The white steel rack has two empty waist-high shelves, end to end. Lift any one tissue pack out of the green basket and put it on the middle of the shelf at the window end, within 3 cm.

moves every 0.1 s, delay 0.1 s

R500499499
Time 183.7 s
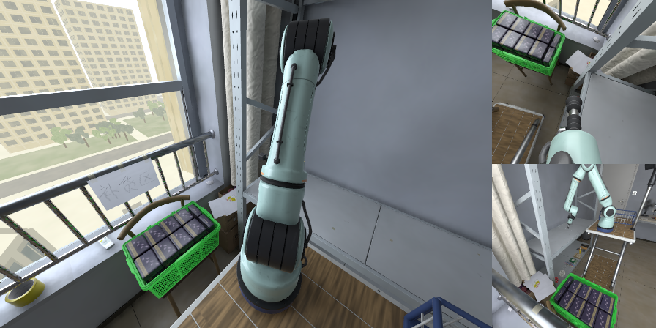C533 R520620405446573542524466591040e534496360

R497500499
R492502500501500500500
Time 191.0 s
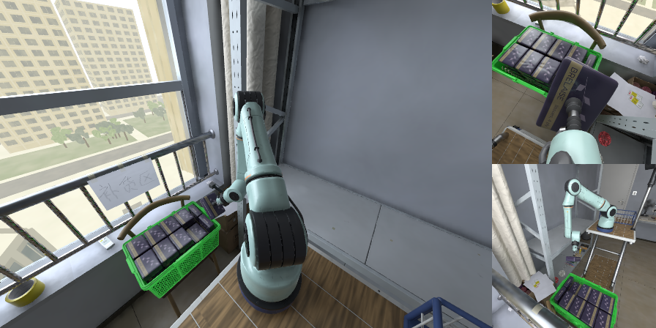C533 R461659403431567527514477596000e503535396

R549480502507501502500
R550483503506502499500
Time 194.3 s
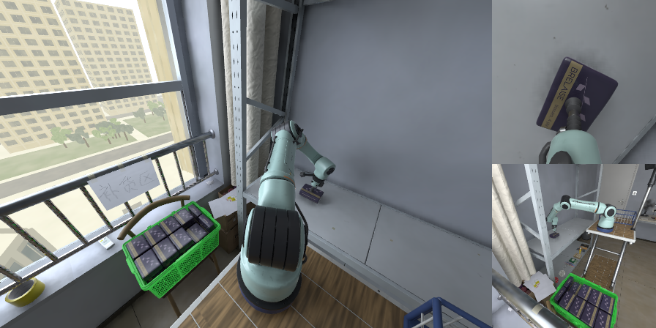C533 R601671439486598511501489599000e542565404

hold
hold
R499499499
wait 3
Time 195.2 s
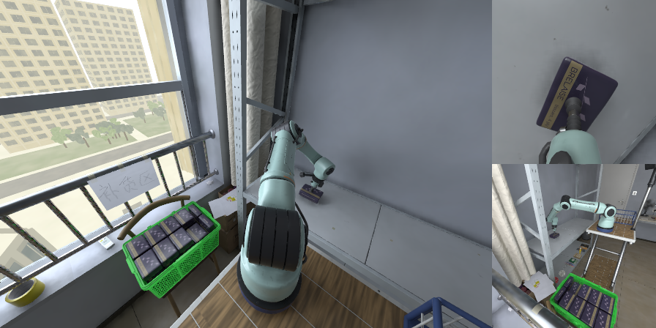C533 R600672439486598511501489599000e542565404

R501504499500500500500
R500504499
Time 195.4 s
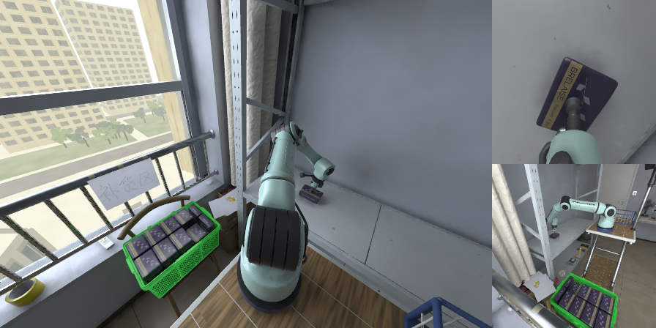C533 R601673439486598510501490599000e542567404

R500504499
R500504499
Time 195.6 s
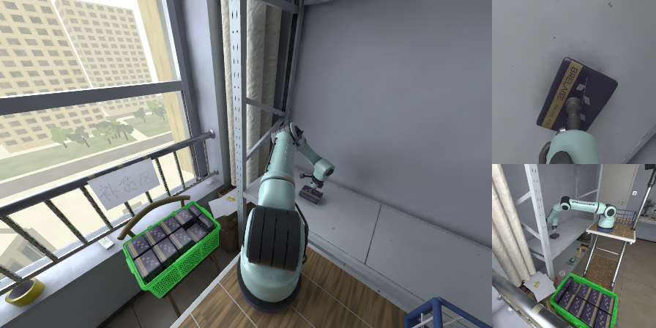C533 R601674439486598510501490599000e542567404

R500504499
R500504499
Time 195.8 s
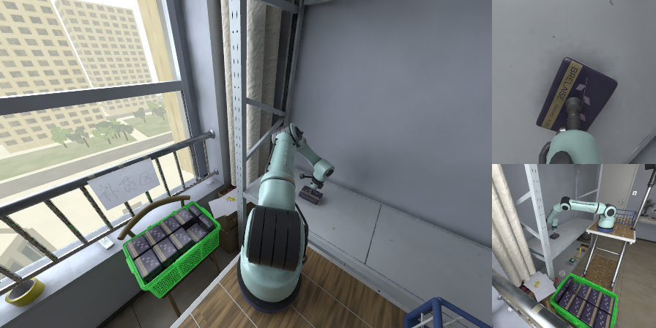C533 R601675439486598510501490599000e542568404

R500505499
R500499499500500500500
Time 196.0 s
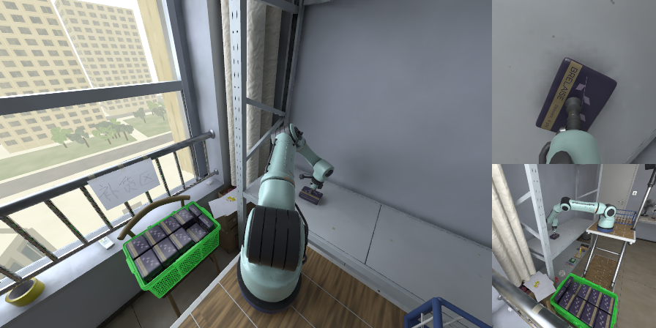C533 R601675439486599510501490600000e542569404

hold
R500499499501500501500
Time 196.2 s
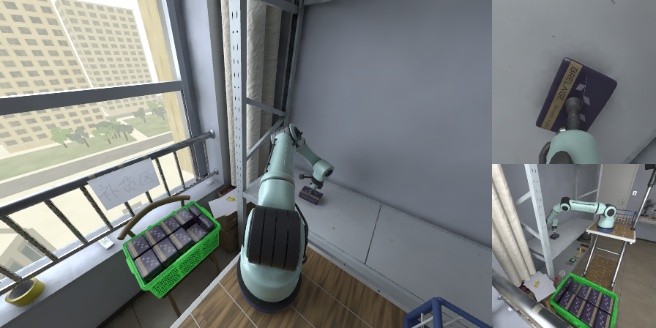C533 R601675439487599510501490600000e542569404

hold
hold
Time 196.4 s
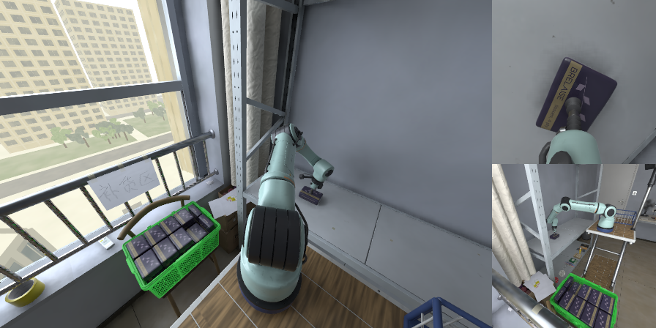C533 R601675439486599510501490599000e542568404

hold
R500499499501500501530
hold
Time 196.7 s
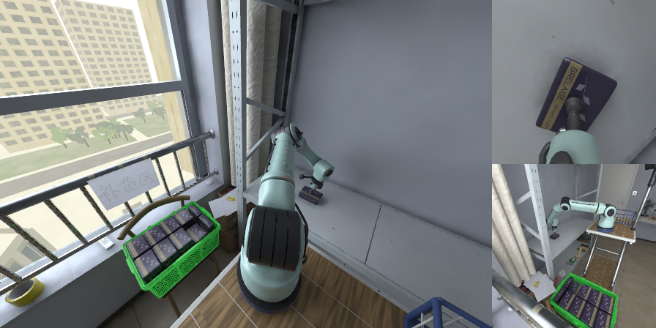C533 R601675439486599510501490599000e542568404

hold
R500497499
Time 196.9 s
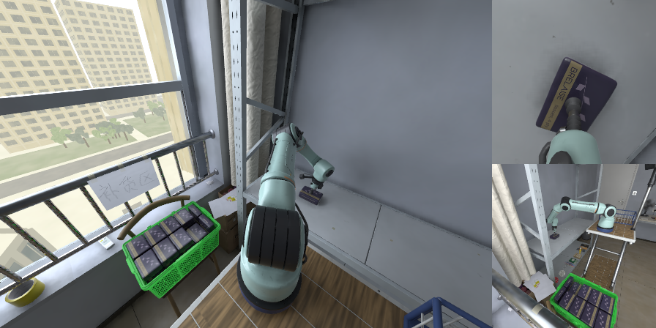C533 R601675439486598510501490599040e542568404

R500490498502500501500
R499482498504500503500
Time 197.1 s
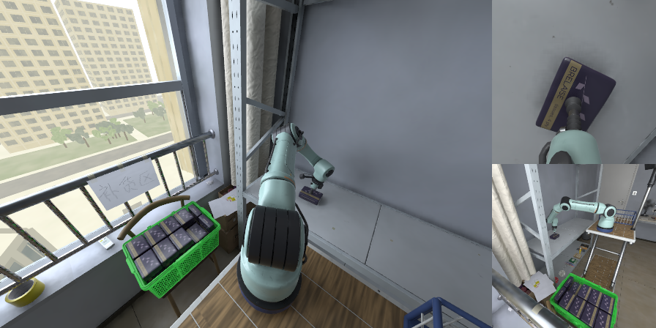C533 R600674439485598511501489599040e542568404

R498472496507500507500
R496465493510500510500
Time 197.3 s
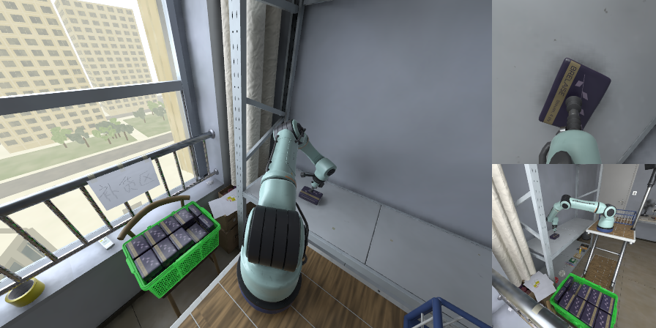C533 R600670439482597514501486599040e543564403

R495461489512500511500
R492461486513500512500
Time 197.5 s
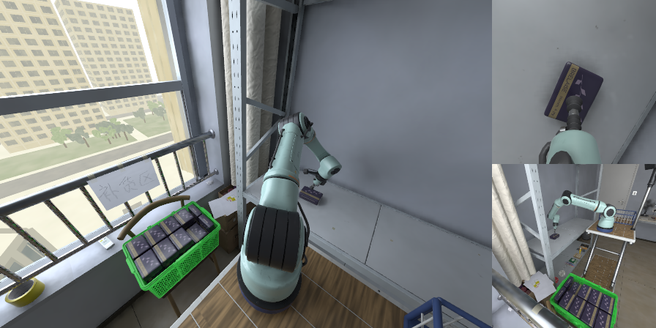C533 R599662437475594523503477597040e547556400

R491464484514501512500
R490468483514501513500e521471478
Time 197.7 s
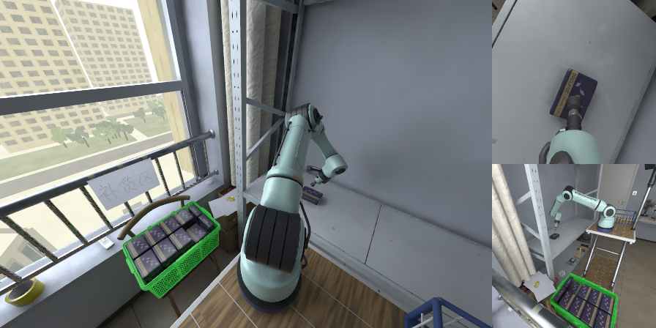C533 R597654434467589532505468595040e552547395

R491475483514500513500e522480480
R492481485513500512500
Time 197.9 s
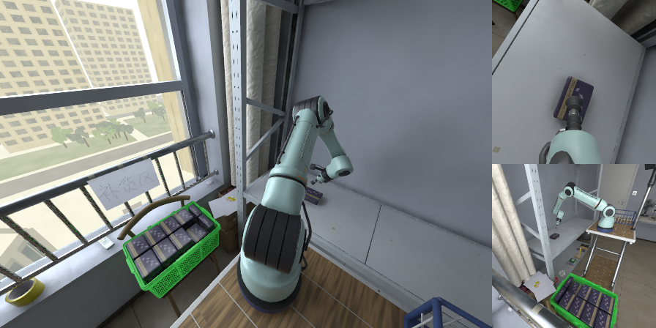C533 R595648430459581541510459591040e556540390

R494487488511500510500
R496492492508500508500
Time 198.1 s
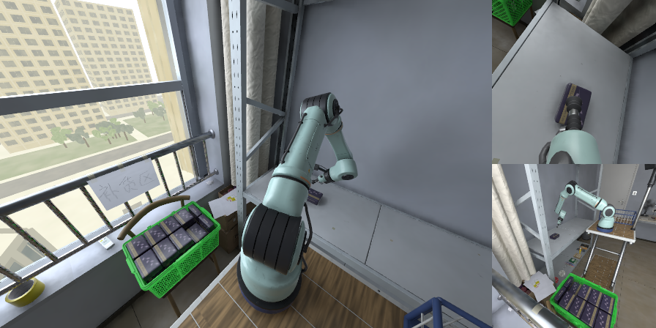C533 R593644428453573549514451586040e561536386

hold
R499499498
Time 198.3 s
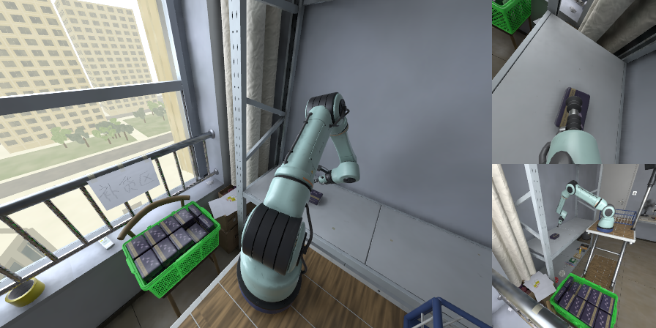C533 R593643426449568552516448584040e564536384

hold
hold
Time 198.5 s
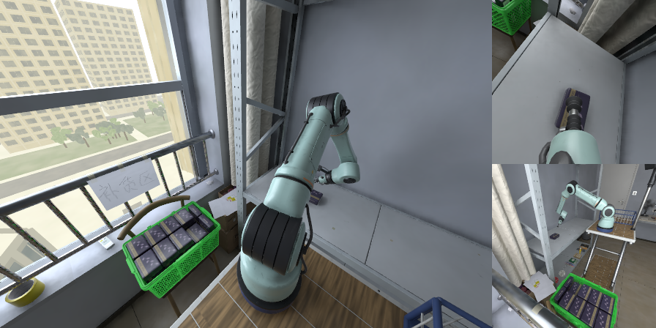C533 R593643426449568552516448584040e565536384

hold
hold
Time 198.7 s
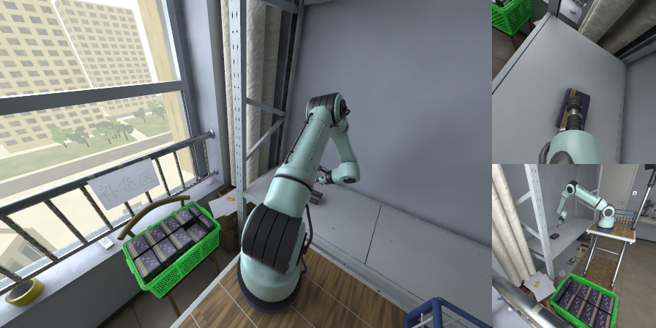C533 R593643426449568552516448584040e565536384

hold
hold
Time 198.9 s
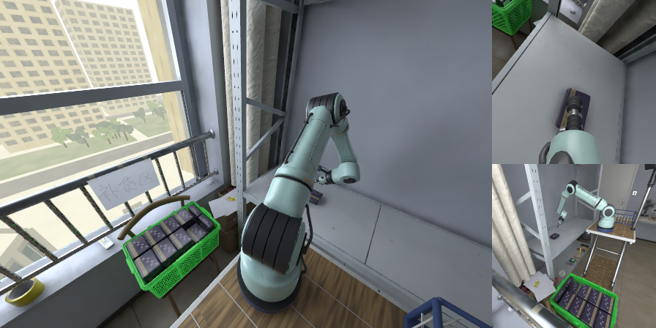C533 R593643426449568552516448584040e565536384

hold
hold
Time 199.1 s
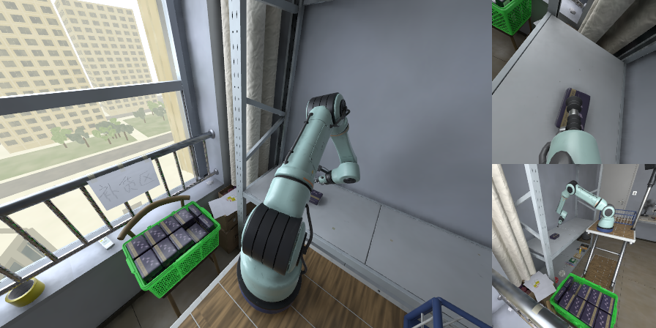C533 R593643426449568552516448584040e565536384

done
